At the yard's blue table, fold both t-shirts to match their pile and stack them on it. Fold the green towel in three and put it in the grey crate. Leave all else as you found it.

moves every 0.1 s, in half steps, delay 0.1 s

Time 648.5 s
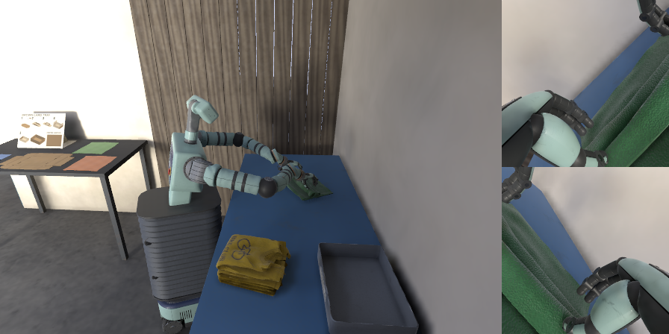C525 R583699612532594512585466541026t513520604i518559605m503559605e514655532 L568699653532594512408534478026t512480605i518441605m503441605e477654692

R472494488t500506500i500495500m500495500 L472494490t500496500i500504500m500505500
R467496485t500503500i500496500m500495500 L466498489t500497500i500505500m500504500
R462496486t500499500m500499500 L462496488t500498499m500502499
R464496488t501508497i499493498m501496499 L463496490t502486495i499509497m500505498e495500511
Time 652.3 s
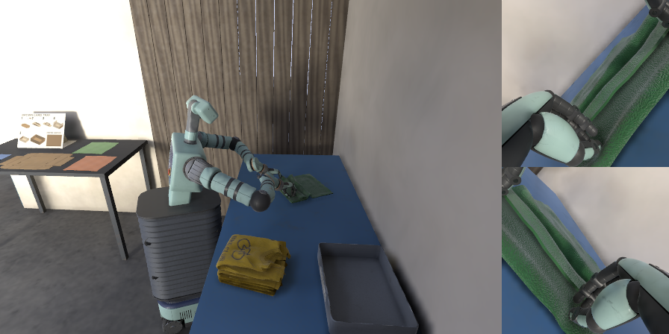C525 R552708601532594512585466541005t513530604i517548605m503548605e506662513 L537708642532594512408534478005t513470604i517452605m503452605e470665699

R475498491 L475498491e498502501
R475498491 L475500491e498502501
R481498495 L481500495
R486500496 L485498496t500502501
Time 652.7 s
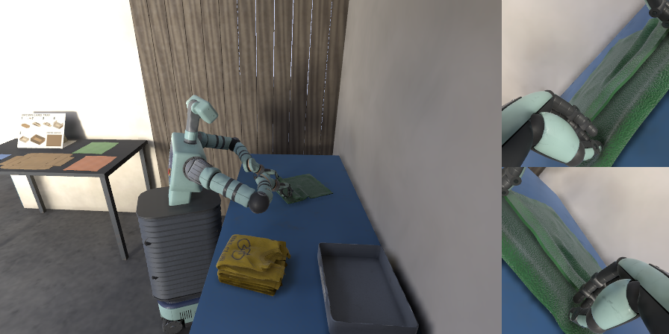C525 R547708599532594512585466541005t512530604i517548605m503548605e504662511 L532708640532594512408534478006t513470604i517452605m503452605e469666700

R492500498t501497502
Lt500503502
Rt501497502
hold
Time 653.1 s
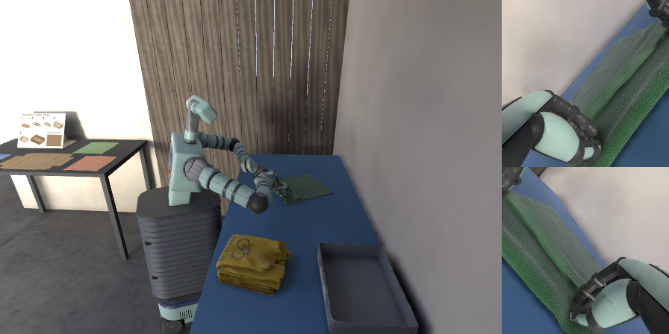C525 R545708598532594512585466541004t513531605i517548605m503548605e504662510 L531708640532594512408534478005t513470605i517452605m503452605e469667700

Rt500494501i500502500m500502501 L498500499t499506501i500498500m500498500
R499500502499500502500t500487500i500508500m500508500 L500500500498500501500t499513500i500492500m500492500
R501498502496500505500t501480499i500513500m500513500 L502500501496500505500t500521499i500487500m500487500
R505498504495500511500t501472498i500517500m500515500 L506498502495500511500t500529498i500483500m500483500
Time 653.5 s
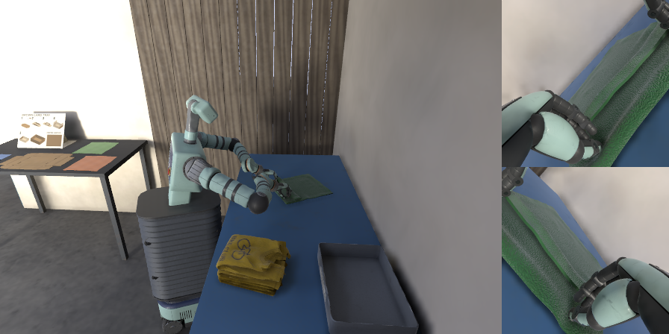C525 R546708599531594511585467541010t513529605i517552605m503552605e504662510 L531708640531594511408533478011t512472605i517448605m503448605e469666700

R507500504494500515500t501466497i500518500m500517501 L507500504494500515500t501534497i500481500m500482500
R507502504494500515500t501462495i500519500m500519500 L507502504496500515500t501538495i500481500m500481500
R505502504496500515500t501459493i500519500m500520500 L505502504496500514500t502540492i500481500m500481500
R505504504497500512500t502462489i500515499m500520499 L505504504495500511500t502539488i500483499m500479499
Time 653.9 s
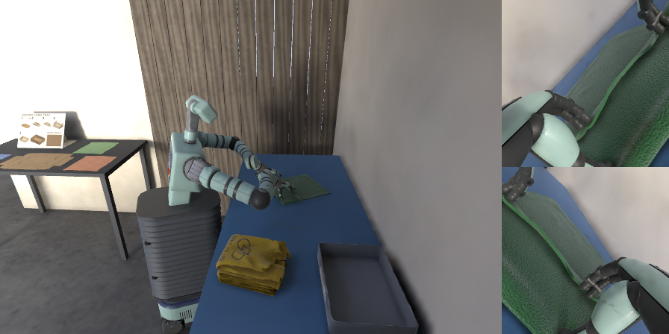C525 R547707599521598507588478542059t513501603i517574606m503573606e506659512 L532707640521597508405522477061t513499603i518425605m503426605e470664700

R505506504498500508500t502471488i500510499 L505506504495500509500t502529488m500486500
R505502504498500506500t500483490i500507499 L506502502498500506500t500515491m500493500
R505498504497500503500t498490493m500503500 L506498502499500504500t499509494
R505496504497500503500t497494496 L505498504499500504500t498506496i500499500
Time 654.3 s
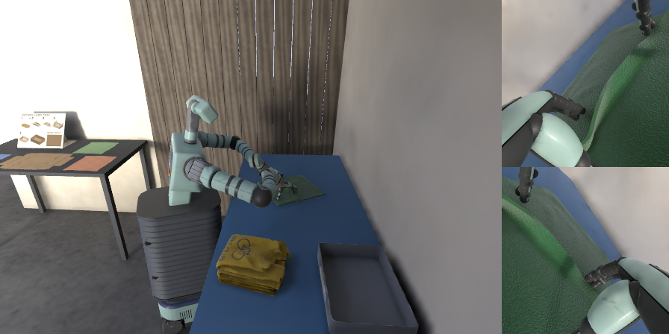C525 R548708600514599505589485543081t516476597i518587605m503589605e507657514 L534708640514599505404515476080t515524598i518411604m503410605e470663699

R503498503499500504500t497498498 L505498504499500504500t498501499
R503498503t497501501 L504496501t497497502
R505496504499500502500t497505503 L504496501499500502500t497494503
R505496504499500504500t497508504 L505496504t498492505
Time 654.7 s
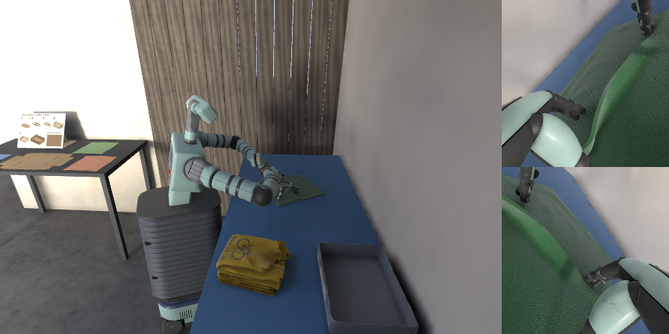C525 R549708600511599504590488543081t514474596i518588605m503590605e508657516 L535708641511599504404512476080t514526596i518412604m503410606e471662699

R505498504t498507503 L505498504498500501500t498491504
R503498503499500502500t498508503 L504498501497500503500t499491504
R503498503t499508503 L504498501t499492503
R505498504499500502500t499508503 L505498504t500491503
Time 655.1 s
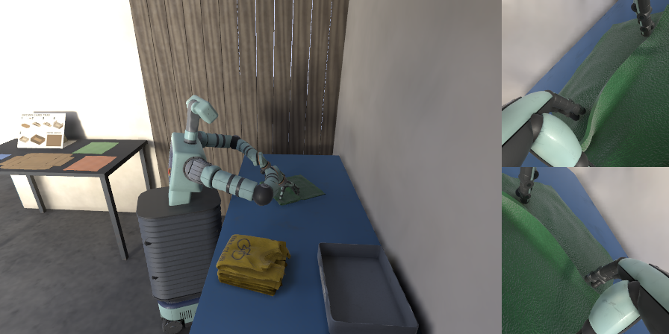C525 R551708601509600503590491543081t512483601i518588605m503590605e509656517 L536708641508600503403509476080t512516601i518412605m503410606e471662699

R505498504t500507502 L505498504500502500500t500492503
R503498503t500507502 L506498502499500502500t501493502
R503498503500500500500t501507502 L504500501499500502500t501494502
R505498504499500502500t501506502 L504500501
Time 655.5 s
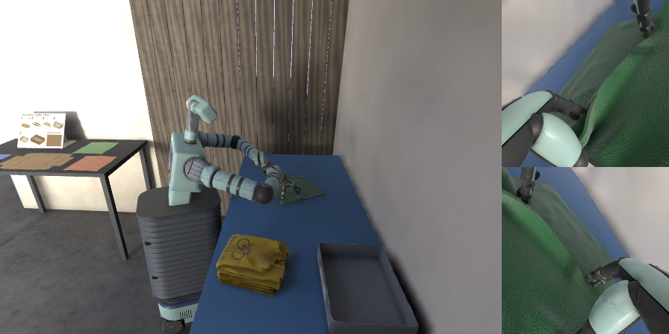C525 R552708602508600503590492543081t511489603i518588605m503590605e509656518 L538708641507600503403508476080t512509603i518412605m503410606e472661698

R505498504t502506502 L505500504500500500500t501496501e504494499
R503500503t502506502 L505500504
R503500503 L505498504500500500500
R505498504500500500500 L506498502500500500500
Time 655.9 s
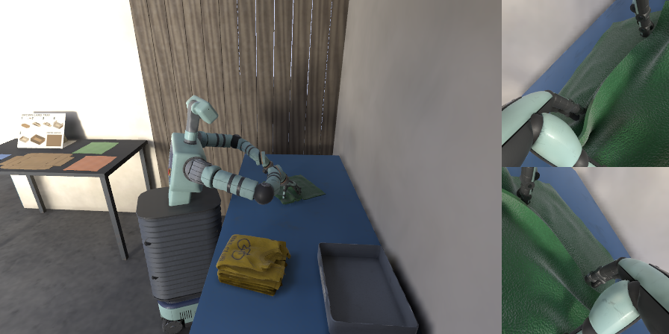C525 R553708602506600503590493543081t512492604i518588605m503590605e510656519 L539708642506600503403507477080t513508604i518412605m503410606e472660698

R505498504 L504500501
R505500504498500499500t501503500 L504500501500500500500t501498501
R503500503t501502500 L505498504
R503500503500500500500t501501500 L503498503500500500500t501498501
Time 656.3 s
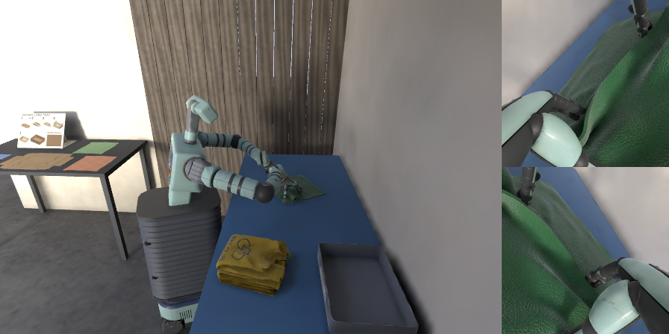C525 R555708603506600502590494543081t513494604i518588605m503590605e510656520 L540708642506600502403506477080t512508604i518412605m503410606e473660698

L502500501t501498500
Rt500501500
Lt501498500
Lt501499501
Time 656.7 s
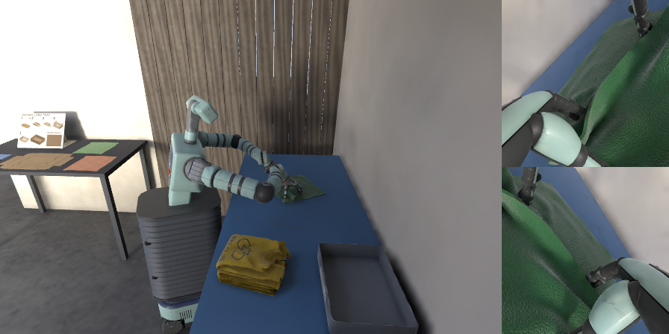C525 R555708603505600502590494543081t513493604i518588605m503590605e511656521 L541708642505600502403505477080t513509603i518412605m503410606e473660697

Rt501501500
Lt501500501
Rt501501499 Lt501500500
hold
